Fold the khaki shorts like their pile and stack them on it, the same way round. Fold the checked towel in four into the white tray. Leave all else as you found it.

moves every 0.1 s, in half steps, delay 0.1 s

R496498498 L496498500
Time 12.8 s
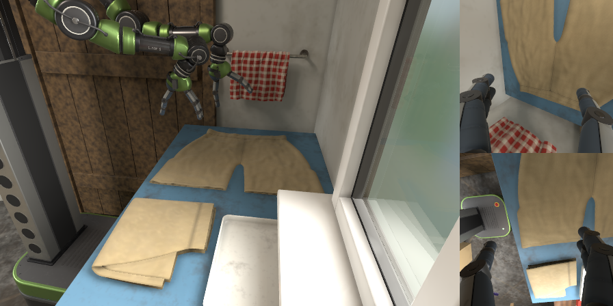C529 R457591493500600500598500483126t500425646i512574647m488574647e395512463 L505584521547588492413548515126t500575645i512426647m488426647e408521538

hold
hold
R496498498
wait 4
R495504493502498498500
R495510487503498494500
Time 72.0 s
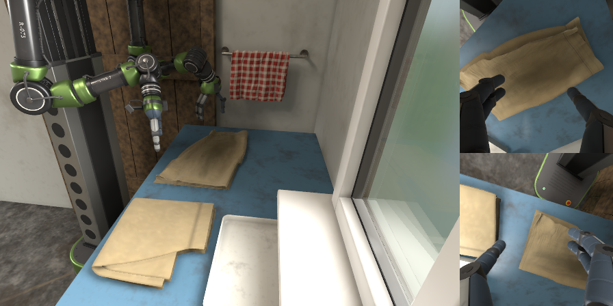C529 R441604463500600500476500597100t500441645i512558646m488558646e357563452 L483604528500600500577500564100t500559646i512442647m488442647e403565568

hold
hold
hold
hold
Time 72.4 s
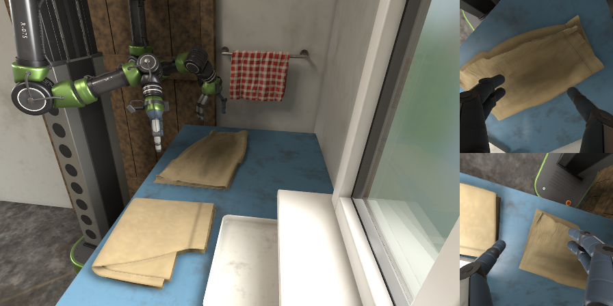C529 R441604463500600500476500597100t500441645i512558646m488558646e357563451 L484604527500600500577500564100t500559646i512442647m488442647e403565568

hold
R502500502502502498500t500503500i500497500m500497500 L500500496498498500500t500498500i500502500m500502500
R502502504502504498500t500511500i500488500m500489500 L503502492496496498500t500490500i500510500m500511500
R503504506505508494500t500512500i500487500m500487500 L504504482490492497500t500488500i500511500m500512500
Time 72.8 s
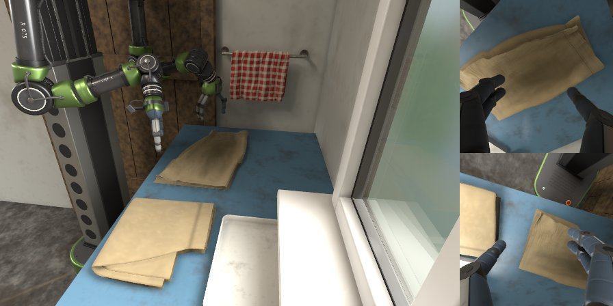C529 R442604463500600500476500597097t500442645i512557646m488557646e357563452 L484604527500600499576500565098t500558646i512443647m488443647e403565568

R505506511509512493500t500512500i500487500m500487500 L509508473485488494500t500489500i500511500m500512500
R511508513514518487500t500512500i500487500m500488500 L515510459479484494500t500489500i500511500m500512500
R516512516516524486500t500512500i500488500m500488500 L520512448473478493500t500488500i500512500m500512500
R520514520520530482500t500503500i500497500m500497500 L525512436467472492500t500489500i500512500m500511500
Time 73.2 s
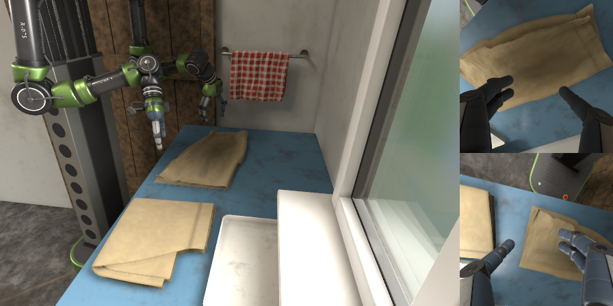C529 R443605464505600505483496598066t500458646i512540646m488541646e357563452 L486606522503600491572504569069t500544646i512457647m488458647e404565567

R524514523522536480500t500514498i500489499m500489499 L529512427461466491500t500492499i500506499m500506499
R528514523527542479500t500502500i500499500m500499500 L533510419455460491500t500497500i500502500m500502500
R529512524529546477500t500513498i500490499m500490499 L536510416451454490500t500492498i500506499m500506499
R532512522531550477500t500498501i500500501m500500501 L540506416451450492500t500483496i500514498m500513498
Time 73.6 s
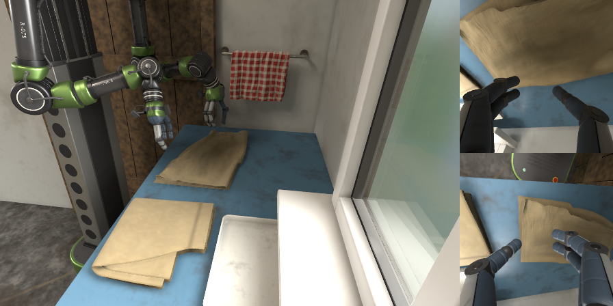C529 R447608468517597515502484599049t500467645i512533646m488533646e356563452 L491608510511595471558517580052t500535645i512465646m488466646e407565565

R530510520531552479500 L540504418450450494500t500501500i500501500m500500501
R528510515530554481500t500495501 L541500422450448496500m500496501
R529508511528554483500i500502500m500501500 L541496426450448498500
R527506507528556483500 L542496432451446502500t500504501
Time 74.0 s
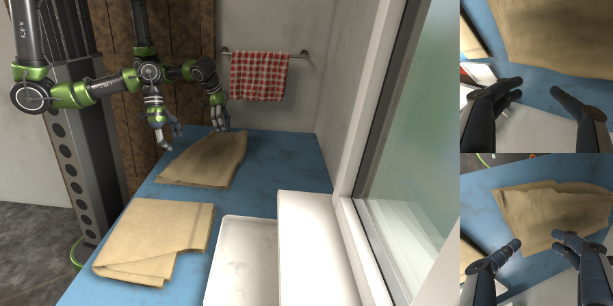C529 R453609471534591524526467591049t500466646i512532647m488533647e356563453 L498608496525584452536538585046t500532645i512469646m488469647e410565562

R528506505528556485500 L542494436451444504500
R524504503528558487500 L541494442453442507500
R522506501528558487500 L538494448455442507500
R519506496527560489500 L540494452455440509500
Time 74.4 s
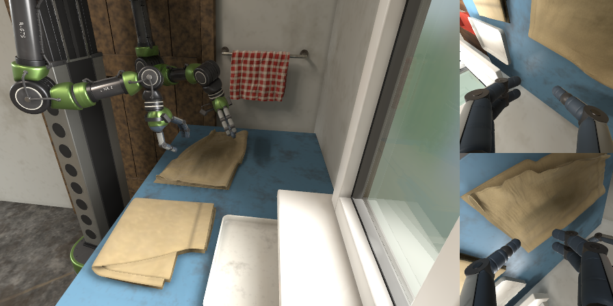C529 R458610472548584524549451572050t500466646i512533647m488533647e355563454 L505607486540571442509560579050t500534645i512467646m488467647e414565559

R517506494527560491500 L537496458456440511500
R515506490527560493500 L536498464456440515500
R514506487527562495500 L536498468458438515500
R510508487527562497500 L533502474460438517500
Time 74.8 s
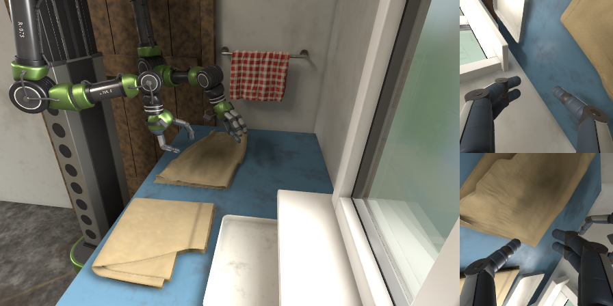C529 R461611471560578518566439545050t500466646i512533647m488533647e355563454 L512607479556559442481577561050t500534645i512467646m488467647e418565556

R506510485526562499500 L531504477461438520500
R502512484526562501500 L526508481463436524500
R500512482526564501500 L524510485463436526500
R496512483526564503500 L520514486465436526500
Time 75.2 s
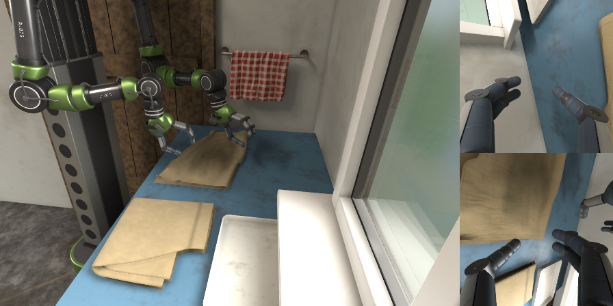C529 R463613468565576508575435511050t500466646i512533647m488533647e354563455 L518608475568555452455584532050t500534645i512467646m488467647e421564553

R492514483528564505500 L515518490467436528500
R488516484527564507500 L511520491468436531500
R486518484527564509500 L507522493468434533500
R482518486525564511500 L501524494470434535500
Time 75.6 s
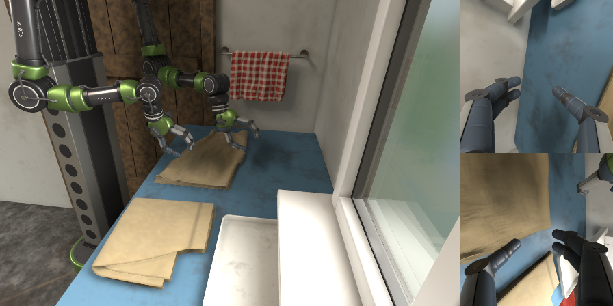C529 R462615465563578496574438474050t500466646i512533647m488533647e353563456 L520611474574559467437578497050t500534645i512467646m488467647e425563550

R479518488525564513500 L495526493472434537500
R475518489526564515500 L489530495473436539500
R473520493526564517500 L483528492473436541500
R468520496526564519500 L477530489475434541500
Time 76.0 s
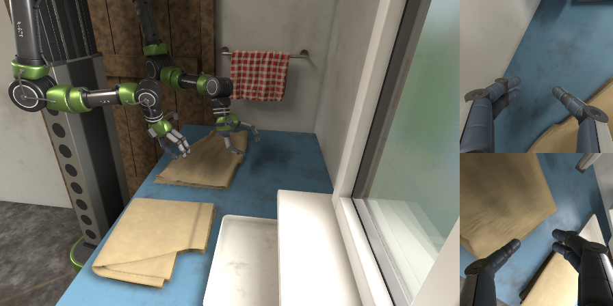C529 R458619462554583487563450441050t500466646i512533647m488533647e353563457 L520615473570569484431561461050t500534645i512467646m488467647e428562546

R466520500526564521500 L471530487477434544500
R465518504528562523500 L466528484479436546500
R463518506528562523500 L460526483478436548500
R463516510527562525500 L456524479480436550500
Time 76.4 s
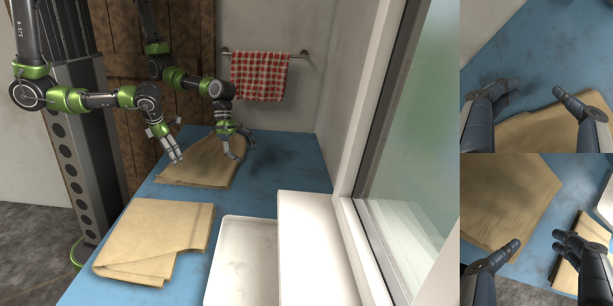C529 R453622462538591483543467416050t500466646i512533647m488533647e353563458 L515621471555584497439538431050t500534645i512467646m488467647e431561543

R460514514527560527500 L452522476482436550500
R460510517527558527500 L449516474484440551500
R461508520527554527500 L449512472484444549500
R465506520523548525500 L451508472487450545500
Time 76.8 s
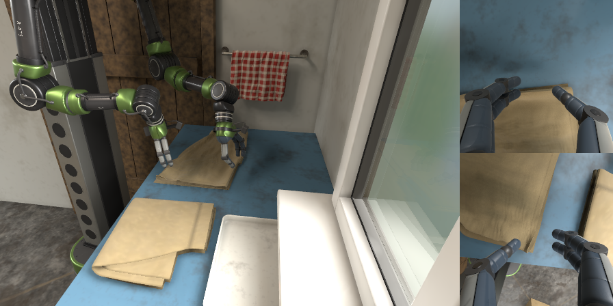C529 R446625464519597488516485402050t500466646i512533647m488533647e353563459 L507625467530595503459515410050t500534645i512467646m488467647e434559540

R471504521522540523500 L457504475489458541500
R476502519516532520500 L464500478492466533500
R480500516514526516500 L470498482493472527500
R486498513509520511500 L480498486496480520500
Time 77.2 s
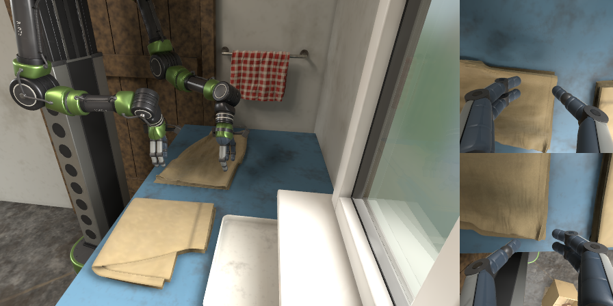C529 R442626467505600496495496400050t500466646i512533647m488533647e352562460 L500626463508600502480503402050t500534645i512467646m488467647e436558538

R491498509507512507500 L485498490496486514500
R493500505504506504500
hold
R498500502
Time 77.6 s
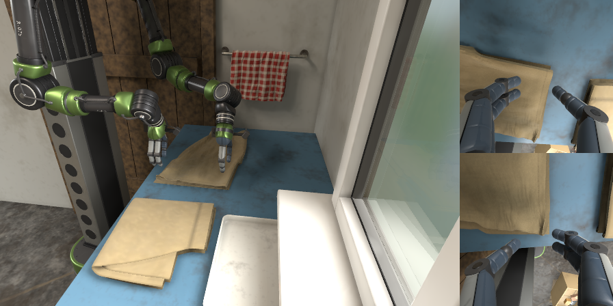C529 R440625469500600500488500401050t500466646i512533647m488533647e352562460 L498626461500600500487500401050t500534645i512467646m488467647e437557537

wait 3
R500504500 L496504500502500500500
R500510500502500498500 L494510497504500500500
R500520500504500498500 L493520491506500499500
R502528500506500499500 L491528489508500499500
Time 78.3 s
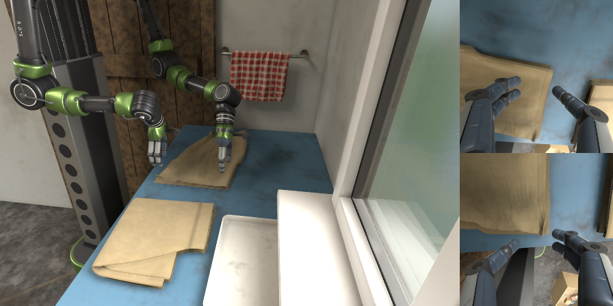C529 R440626469500600500488500401050t500466646i512533647m488533647e352562460 L498626461500600501487501401050t500534645i512467646m488467647e437557537

R502534500506500499500 L491534487510500497500
R502538500506500499500 L493538487512500497500
R500538500506500499500 L493538489512500497500
R500540500506500499500 L495540493512500499500
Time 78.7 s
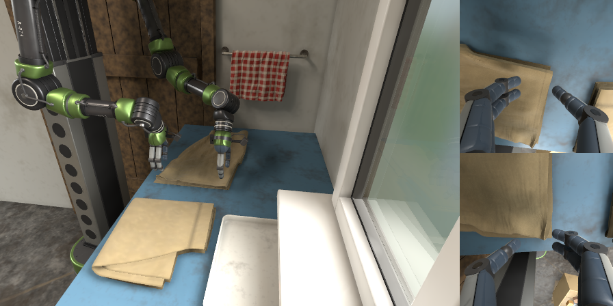C529 R441631468500600504488504401050t500466646i512533647m488533647e354563461 L497631459501600506487506401050t500534645i512467646m488467647e439556533

R500540500 L496538498508500499500
R498540502 L498540500
R498538502 L498540500
R498536502 L498538502
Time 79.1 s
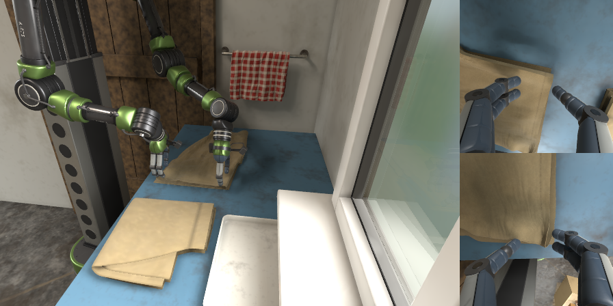C529 R441638468501600506488506401050t500466646i512533647m488533647e355563461 L496638458501599512487512401050t500534645i512467646m488467647e441553529

R498530502 L498532502
R500524502 L498524502
hold
hold
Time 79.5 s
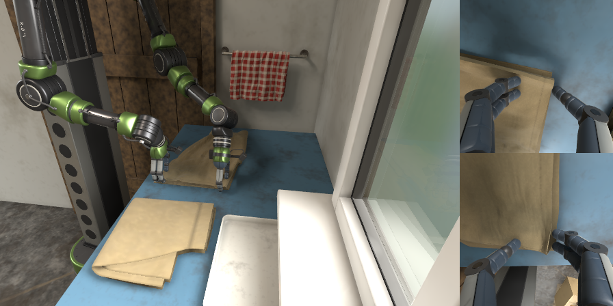C529 R441643468501600506488506401050t500466646i512533647m488533647e356563461 L496643458501599512487512401050t500534645i512467646m488467647e443551527

R498506500502500500500
hold
hold
Ri500500501m500501500 Lt500502501
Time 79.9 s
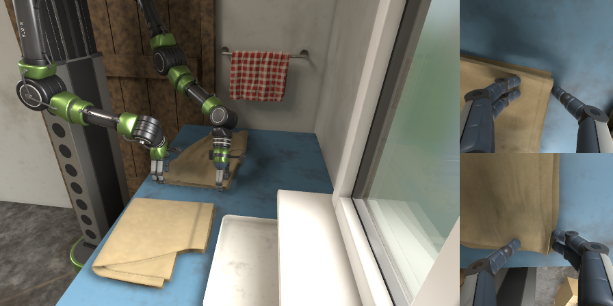C529 R441643468501600506488506401050t500466646i512533646m488532646e357563461 L496644458502599511487511401049t500533645i512467646m488467647e444551527

Rt500505500i500496501m500495500 Lt500496500i500505500m500505500
R500506504 L499506506504500500500
R499506506t500505500i500496501 Lt500495500m500505500
R499506510504500500500t500505500i500496501m500495500 L499506508506500499500i500505500m500505500
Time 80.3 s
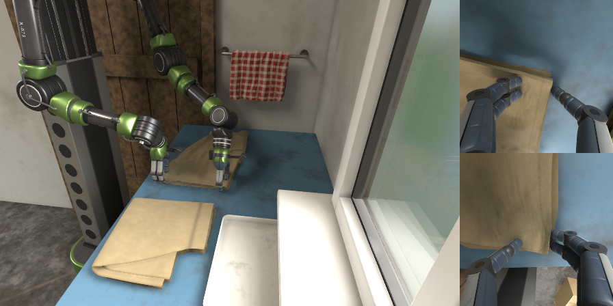C529 R441643468501600506487506401043t500470646i512531646m488529646e357563461 L496644458501599511487511401044t500532645i512470646m488471647e444551526

R499506510t500505500i500496501 L499506510506500499500t500496500i500505500m500505500
R499506510t500505500i500496501m500496500 L499506512506500499500t500496500i500505500m500505500
R499506510504500500500t500505500i500496501m500496500 L499506512508500499500i500505500m500505500
R499506510506500501500t500505500i500496501m500496501 L497506512508500499500t500496501i500505500m500505500
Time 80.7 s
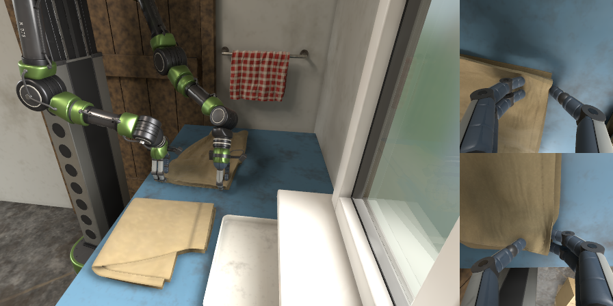C529 R441643469501600507487507401034t500475646i512527646m488525646e357563461 L496644458502599513487513402037t500529645i512474647m488476647e444551526

Rt500505500i500496501m500496501 L497506510510500499500i500505500m500505500
R497506510506500501500t500505500m500495500 L497508512510500499500t500496501i500505500m500505500
R497506510506500501500t500505500i500496501m500495500 L499508512512500499500t500495500i500505500m500505500
R499506510508500499500t500505500m500495500 L498508514512500499500t500495500i500505500m500505500
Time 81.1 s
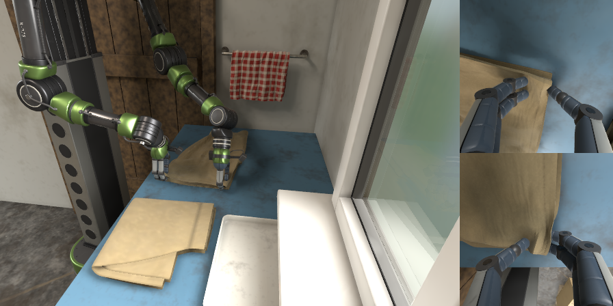C529 R441643470502600509487509401024t500481646i512523646m488520647e357563461 L496643458503599516488517402029t500526646i512479647m488482647e444550525

R499506510t500506500i500497501m500495500 L498510514512500499500t500495500i500506500m500505500
R499506508508500501500t500506500i500497501m500495500 L496508514512500499500t500496500i500506500m500505500
R499506510508500501500t500506500i500497501m500495500 L496508514514500500500t500496501i500506500m500505500
R497506510508500501500t500506500i500497501m500495500 L497508512514500500500t500496501i500506500m500506500
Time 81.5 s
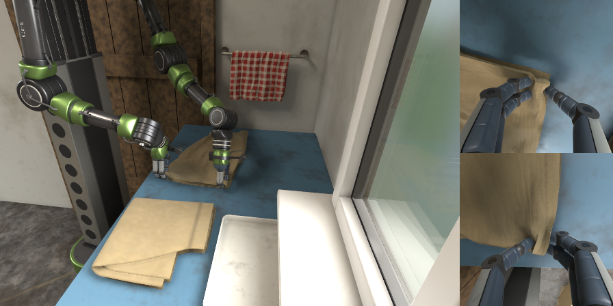C529 R441643471502599512487512402013t500487646i512519646m488515647e357563461 L497643459503598521488522403019t500521645i512484647m488487647e445549523

R497506510508500499500t500506500i500497501m500495500 L497508512514500500500t500496500i500506499m500506499
R497506510508500499500t500506499i500497501m500495500 L497510512514500498500t500495500i500507499m500506499
Rt500507499i500497501m500494500 L496508514514500498500i500507499m500506499
Rt500507499i500497501m500494500 L499508512t500496501m500505500
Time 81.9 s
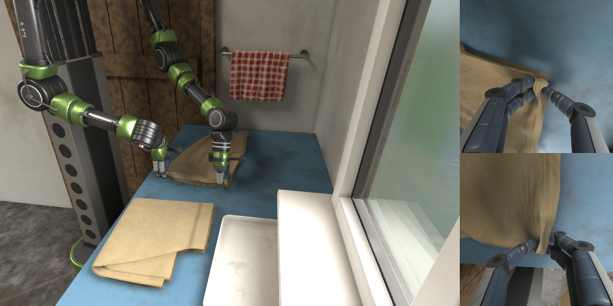C529 R442643472503599516487516402005t500492646i512516646m488511647e357563461 L497643460504596528488528405008t500516645i512490647m488492647e446547520

Rt500502499i500496500m500496499 Lt500496501i500506500m500505500
R495508506502498502500t500505498i500499500m500495498 Li500506500m500506500
Rt500518491i500489496m500485494 Lt500501500i500507499
Rt500528483i500481492m500477489 Lt500496499i500505498m500505498
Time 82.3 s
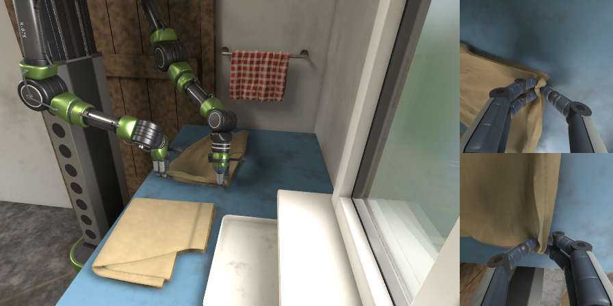C529 R442643472503599517487517402003t500493647i512514646m488510647e358563461 L497643460504595530488531406003t500514646i512493648m488495648e447546519

Rt500533477i500477489m500473485 Lt500484493i500514493m500514493
Lt500472485i500522487m500522487
Rt500529480 Lt500468480i500526484m500526484
Lt500471482i500525485
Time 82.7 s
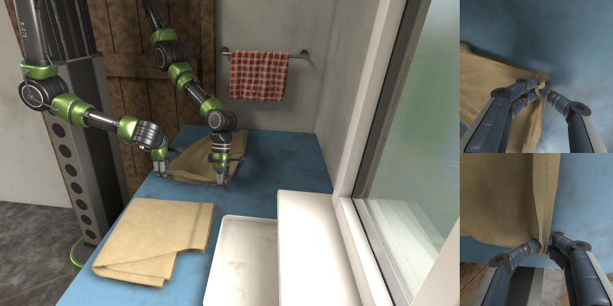C529 R442643473502598517488517402000t500497644i512512645m488509647e358564461 L497644460504595531488531406000t500510644i512496646m488498646e447546519

R498502504 L499502508i500524486
R497496506 L499498510
R497488510 L499488512498500502500
R497480512498500500500 L500480514496500502500
R498472514 L500472516494500501500m500523486
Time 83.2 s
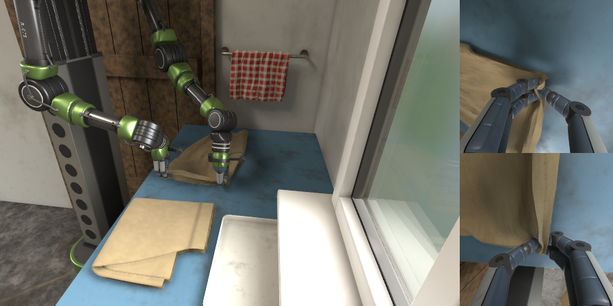C529 R442643473502598517488517402000t500497644i512512645m488509647e358564461 L496643461504595531488531406000t500509643i512497646m488498646e446547520

R498468514 L502466518494500499500t500473484
R500468516498500500500 L502466518494500499500
R500468516496500502500 L502466518494500501500
R500470518 L502468520494500501500
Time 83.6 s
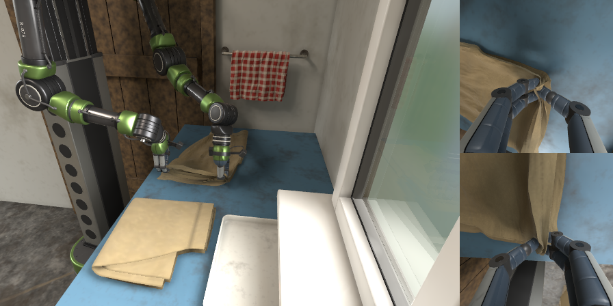C529 R442638475502599516488516402000t500497644i512511645m488509647e356563461 L497639463504596528488528405000t500508643i512498646m488498646e443551526

R502470518496500502500 L501470522492500501500
R502470520 L503470525
R502470520496502500500 L503470525494500501500
R501472522 L503470525494500501500
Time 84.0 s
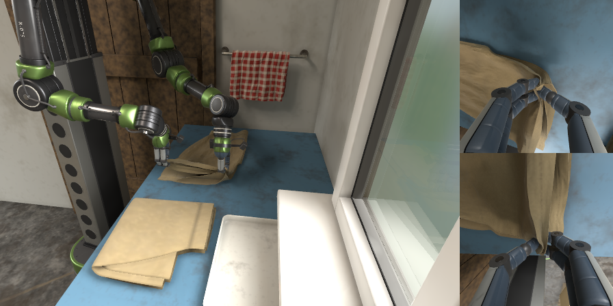C529 R442634477501599514488514402000t500497644i512511645m488509647e355563460 L497634466503597524487524404000t500508643i512498646m488498646e440554531

R502474520496500500500 L503472525494500501500
R502480518 L501478522494500499500
R500484514 L502486516
L501492510
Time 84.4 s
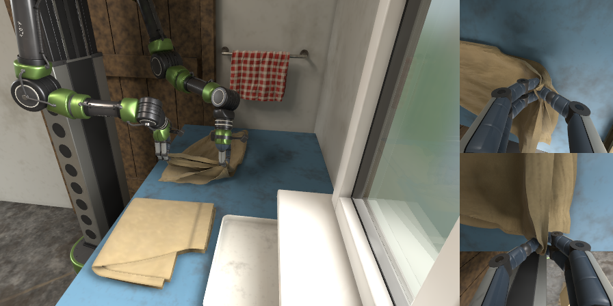C529 R443630480502599512488512402000t500497644i512511645m488509647e354563458 L498629470503598521487521403000t500508643i512497646m488498646e438557535

hold
hold
hold
R498502500 L498502500
R498506500498500500500 L498506496
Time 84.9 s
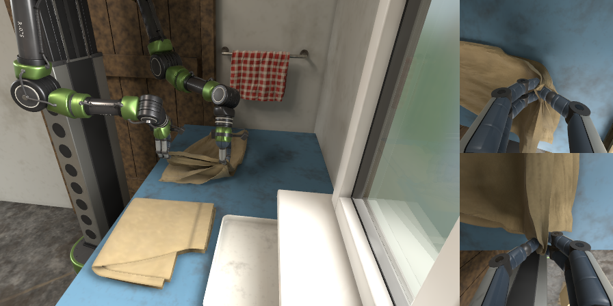C529 R443628481502599512488512402000t500497644i512511645m488509647e354563458 L498629471503598520487520403000t500508643i512497646m488498646e437557536

R498514496 L497512492
R497518494496500502500 L498518486502500500500
R497522492496500502500 L496524483
R495524491 L496526481504500500500
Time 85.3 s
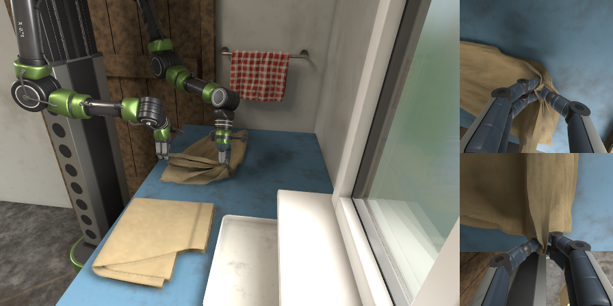C529 R443631481501599511488511401000t500497644i512511645m488509647e354563458 L498631470503598521487521403000t500508643i512497646m488498646e438557535

R497526492496500500500 L496526481
R495526491494500499500 L496524481502500498500
R495526491 L496524483502500498500
R495524491494500499500 L498524484
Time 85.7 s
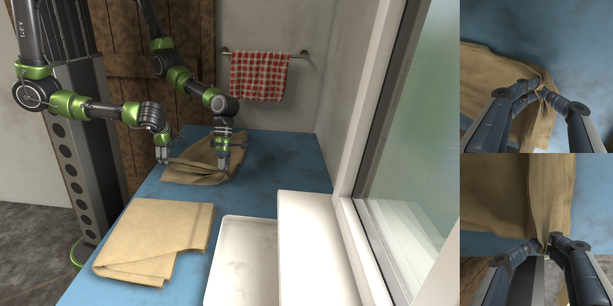C529 R442635479501600508488508401000t500497644i512511645m488509647e355563458 L497635466503597522487523403000t500508643i512497646m488498646e440555532

R497524492 L498526484502500498500
R497524492496500502500 L498524482502500498500
R497520494496500502500 L498520484
R496516496 L497514490502500500500
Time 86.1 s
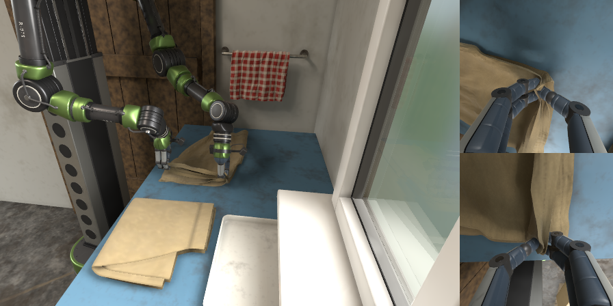C529 R442639477501600506488506401000t500497644i512511645m488509647e355563458 L497639464503597524487524404000t500508643i512497646m488498646e442552528

L499508494
R498504500
hold
hold
